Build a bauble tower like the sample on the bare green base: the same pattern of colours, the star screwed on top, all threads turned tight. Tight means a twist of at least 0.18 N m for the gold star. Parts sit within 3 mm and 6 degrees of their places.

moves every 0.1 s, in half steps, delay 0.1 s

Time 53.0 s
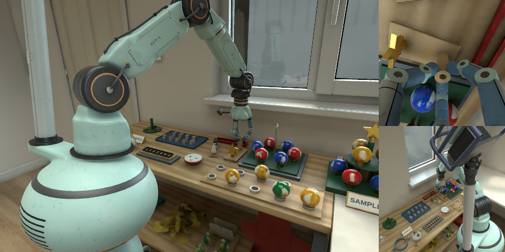C518 R552592483500600500571500571015t500486646i514508646m486509647e502467448

R502462499
R507440496
R513422491
R526414478
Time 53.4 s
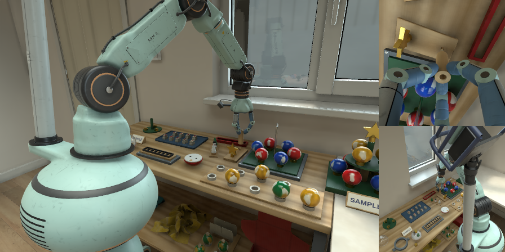C518 R553582483500600500571500571015t500486646i514508646m485509647e500463446

R540410466
R550416459
R559420456499498498500
R566430451
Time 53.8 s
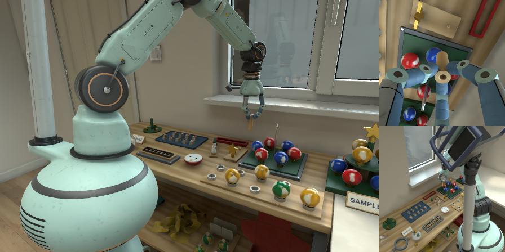C518 R563562475500600500571500571015t500486646i514508646m485509647e498455439

R568440447
R567454448
R560470453
R544492466
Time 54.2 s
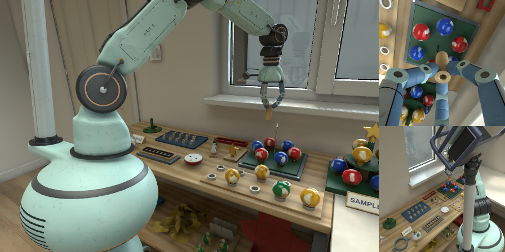C518 R577550464501600500570500571015t500486646i514508646m485509647e502455432

R529508478
R517508489
hold
R499500498501500497500
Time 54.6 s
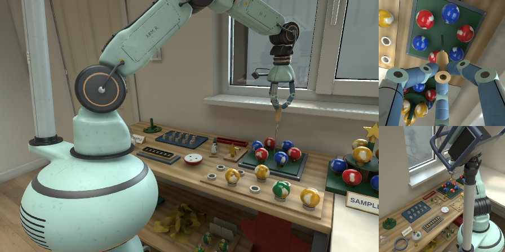C518 R583551460501600500570500571015t500486646i514508646m485509647e506458430

hold
hold
R501502502
R501504502500502500500t500511494i483493490
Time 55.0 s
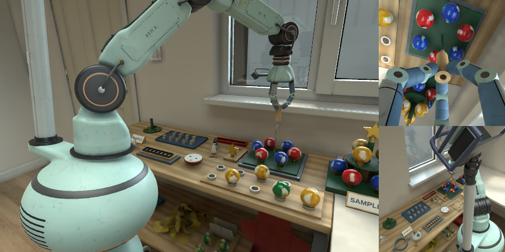C518 R583551460502600500570499571015t500486646i514508646m485509647e506458430

R501506502501502502500
R500506500
R500506500
R500508500i485492492
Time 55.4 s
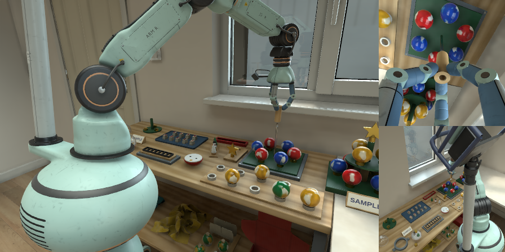C518 R583552460501600500571499571015t500486646i512509646m485508647e506458430

R500510500
R500508500
R500508500
R500508500
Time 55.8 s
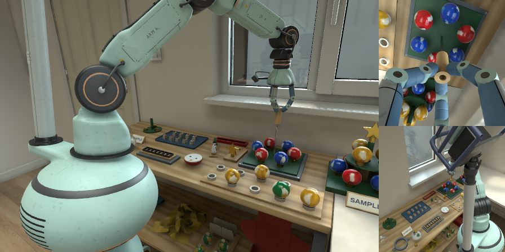C518 R583554460501600500571499571015t500486646i513509646m485508647e507459430

R500506500
hold
Rm518491490
hold
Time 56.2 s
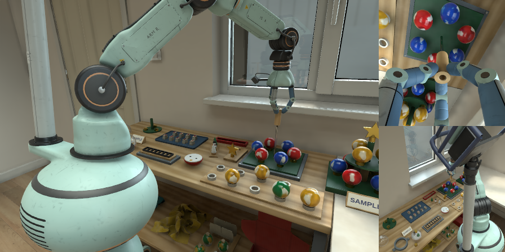C518 R583555460501600500571499571015t500486646i513509646m485508647e507459431

hold
R500512500
R500524500
R500536500
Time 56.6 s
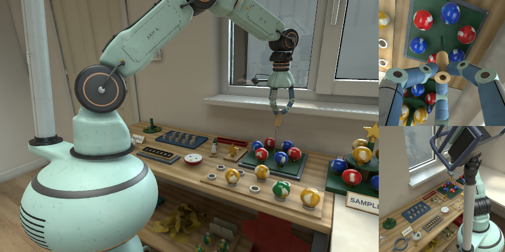C518 R583557460501600500571499571015t500486646i513509646m485508647e507460431

R498544501499500498500
R498554501
R500558500
R500560500499500498500
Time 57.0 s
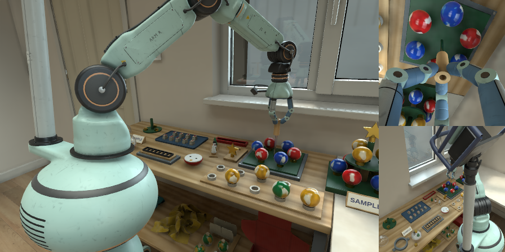C518 R583567460502600500571499571015t500486646i513509646m485508647e509463432

R500560500t499511495i485491491m519491489
R498562501
R498560501501500497500
R500552500
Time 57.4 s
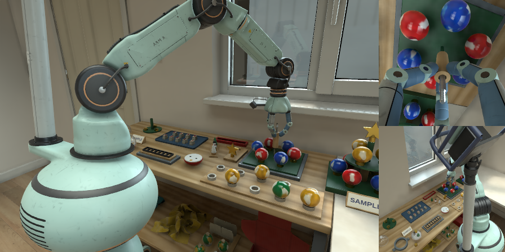C518 R582581460502600499571499571015t500486646i513508646m485508646e513469434

R500544500
R500532500
R500522500
R500512500
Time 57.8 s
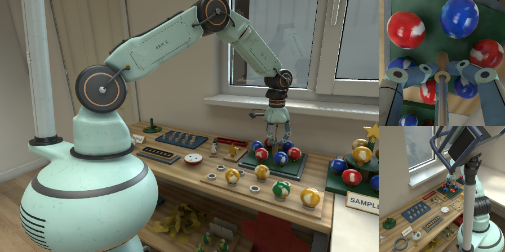C518 R582590460503600499571498571015t500486646i513508646m485508646e516474435

R500506500
R500504500
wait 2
R500500500t499508496i488494494m514493493
R500498500t500503499i496498498m505497498
Rt500499500i501500500m499501500
R500494500t500497500i503502500m497502500
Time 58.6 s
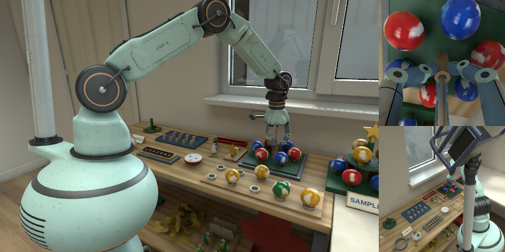C518 R583591460503600499571498571016t500485646i514508646m485509647e516475435

R499482498t500495500i504502500m496502500
R497464499t500488500i510506500m491505500
R497440499t500490500i508505500m493504500
R498422501i505503500m496503500
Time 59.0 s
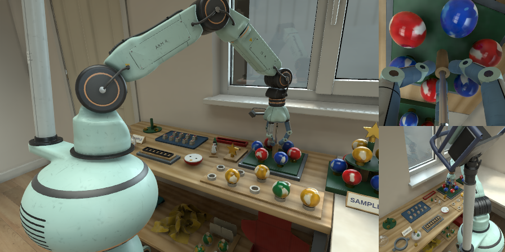C518 R582586460503600500571498571027t500479647i518510646m481511647e515472435

R495406503i502501500m499501500
R491398508
R480398521498500501500
R469404533
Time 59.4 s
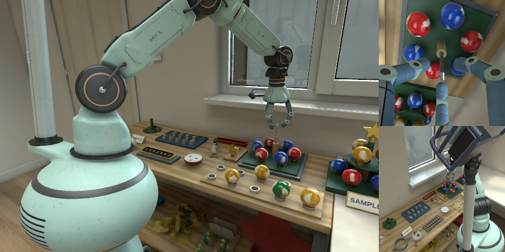C518 R581567461504600500571498571039t500473646i523514646m476514647e508462433

R457418543
R446428556
R437442564
R430454568
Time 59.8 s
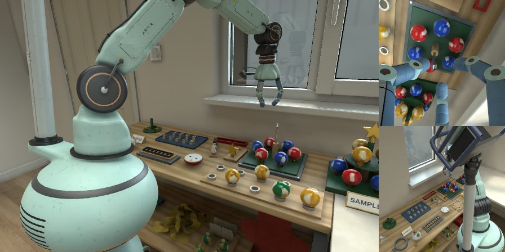C518 R572548470503600499571498571039t500473646i524514646m476514647e498452434

R426466569
R422474571501500502500
R422484571
R421490572
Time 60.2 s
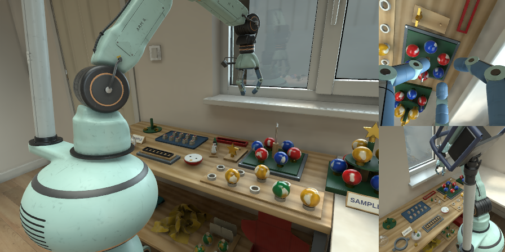C518 R556539485503600499571498571039t500473646i524514646m476514647e488447437

R420498571
R417502570
R417506570
R417510570501500504500
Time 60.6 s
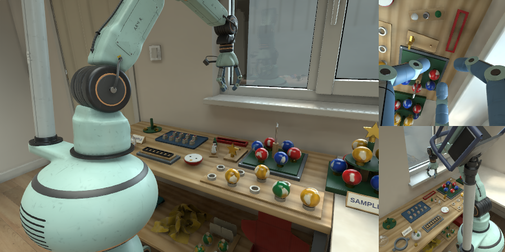C518 R538538501503600499571498571039t500473646i524514646m476514647e480445442

R416514568
R417518567501500502500
R419520566
R416522566
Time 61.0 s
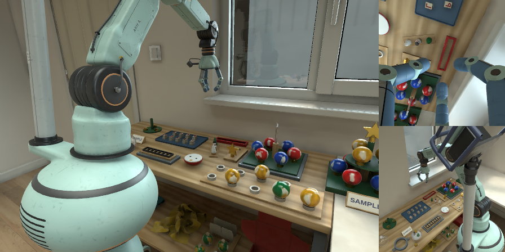C518 R519541516502600499571500570039t500473646i524514646m476514647e474446448

R415524564
R417526563501500502500
R419530562
R417532563
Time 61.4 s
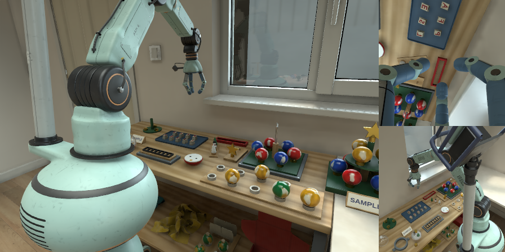C518 R501546530502600499571500570039t500473646i524514646m476514647e469450456

R417534560
R416536558501500502500
R416538558
R420540556
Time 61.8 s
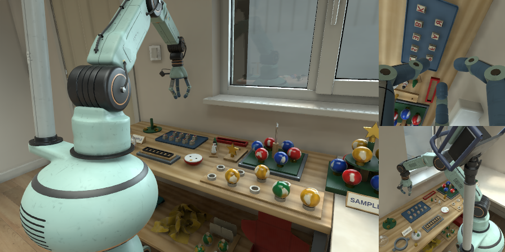C518 R482554543502600499571500570039t500473646i524514646m476514647e463457466

R420544556
R419544554
R419546552501500502500
R418550550
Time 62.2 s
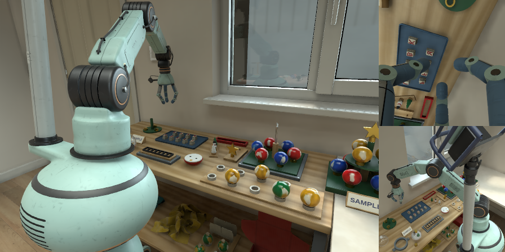C518 R464563556502600498571500570039t500473646i524514646m476514647e455468476

R420554549
R423558547
R436556538
R446554531
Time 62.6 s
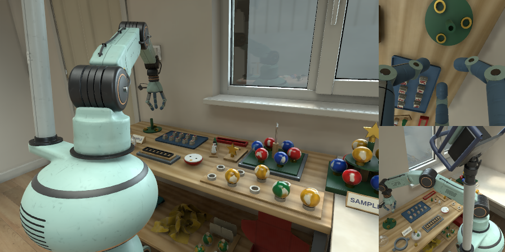C518 R446575566501600498571500570039t500473646i524514646m476514647e447484485

R463544520
R477534513501500502500
R490518507
hold
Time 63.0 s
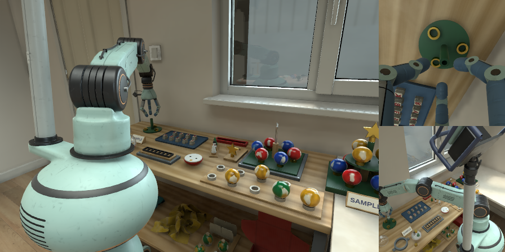C518 R437585571501600498571501570039t500473646i524514646m476514647e442496489

R500500500
hold
R500504500t500505500i496498500m505497500
R501522502503498501500
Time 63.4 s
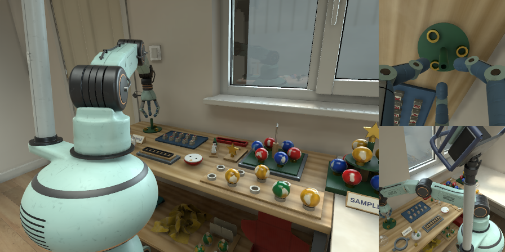C518 R437586571500600499571501570039t500473646i524514646m476514647e442497489

R501542502i496498500
R500546500t500505500i496498500m505497500
R500538500i496498500m505497500
R500522500t500505500i496497500m505497500
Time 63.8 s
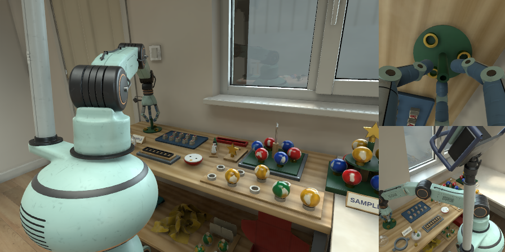C518 R437594572500600500570500571026t500479646i519511647m482510647e442500490

R500506500501500502500t500505500i496497500m505497500
Rt500505500i496497500m505497500
Rt500505500i496498500m500500499
Rt500505500i495498500
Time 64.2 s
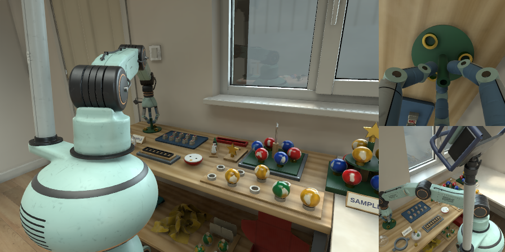C518 R437596572499600500570500571015t500485646i515508647m487508647e442502490

Rt500505500i500500499m499501499
Rt500502499i496498498m505497499
Rt500506496i490494494m512493495
Rt500510493i483490490m517490491
Rt500508496i487492493m512494494
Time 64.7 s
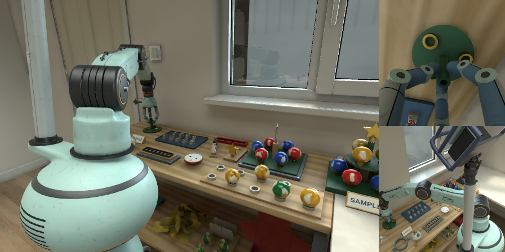C518 R437596572499600500570500571012t500488646i514508647m488507646e442502490

R500496500
R502482499m510496495
R505464497
R517446486500498500500i488493494
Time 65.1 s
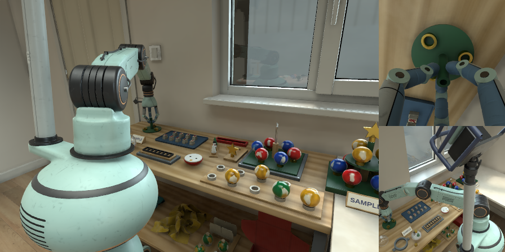C518 R437594572499600500570500571011t500488646i513507646m488506646e442501490

R534438475500496500500t500508496i487492493m511495494
R553436460500496500500t500509495i486491492m513494493
R565444449500496500500t500511494i484490491m514493492
R572450445i483490490m515493491
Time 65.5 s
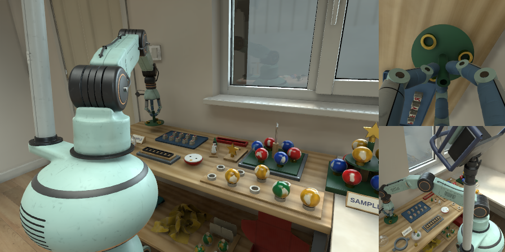C518 R444582566499600501569500572011t500488646i514507646m489506646e446485486

R575456443497496499500
R575462443497496499500
R575466440500496500500
R579466438500496500500
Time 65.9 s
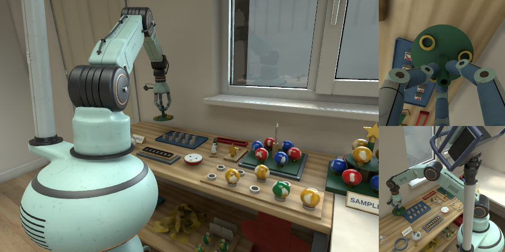C518 R460572554499600500567500574010t500488646i514506646m489506646e455469477

R580468439497496499500
R580472439497496499500
R580476439499496498500
R577476439499496498500
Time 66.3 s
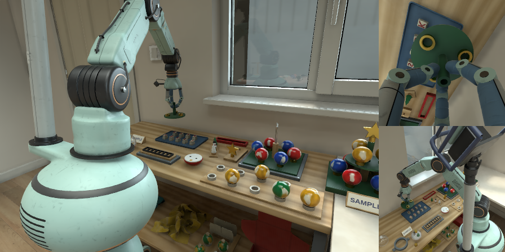C518 R478565540499600500564500577010t500488646i514506646m490506646e462458467

R579476438500496500500
R580478439500496500500
R580480439497496499500
R580480439497496499500
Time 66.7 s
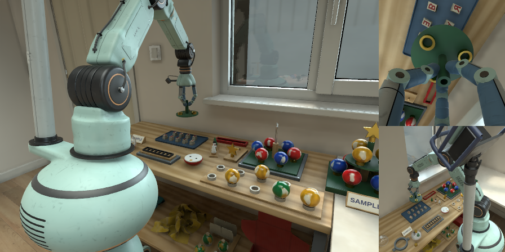C518 R496560527499600501562500579010t500488646i514506646m490506646e469451458

R579482438499496498500
R579482438500496500500
R579484438500496500500
R581484438499496498500
